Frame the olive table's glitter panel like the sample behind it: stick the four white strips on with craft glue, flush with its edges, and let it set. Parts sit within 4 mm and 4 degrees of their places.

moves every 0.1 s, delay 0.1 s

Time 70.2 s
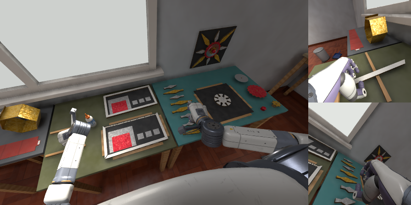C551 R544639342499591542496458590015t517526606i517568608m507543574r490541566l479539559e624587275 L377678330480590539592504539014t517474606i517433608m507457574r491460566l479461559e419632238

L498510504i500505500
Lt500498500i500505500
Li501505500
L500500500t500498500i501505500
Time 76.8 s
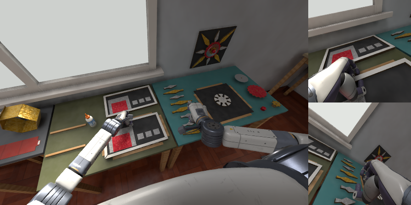C551 R544640342499591542496458590015t517526606i517568608m507543574r490541566l479539559e624587275 L461681356541590517531504405015t518475608i517434608m507457570r490459562l478460556e416628248

L496484496501499501500m499500503r500500502
L490476490501498502500t500498499m499500502r500500502l500500502
L484471482501497505500t501496499
L476468473502495507500m500500501r500501501l500500501
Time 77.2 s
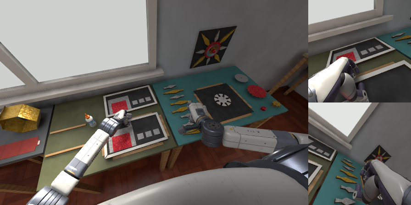C552 R544640342498591542496458590015t517526606i517568608m507543574r490541566l479539559e624587275 L457673352538591519533506406017t517476607i517432608m506457573r490459565l478461559e412628244

L470468465503494510500t500498500r500501501e476499466
L463469459503493511500
L460471455503493513500r500500501
L458474454503492513500
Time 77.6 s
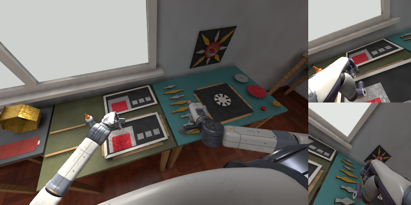C551 R544639342498591542496458590015t517526606i517568608m507543574r490541566l479539559e624587275 L444662338522594526539515409015t517474607i517432608m506457574r490460566l478461559e403627230

L458474453504492513500
L458475453503492513500e475485456
L458475453503492514500e474480457
L457475453503492514500e475477457
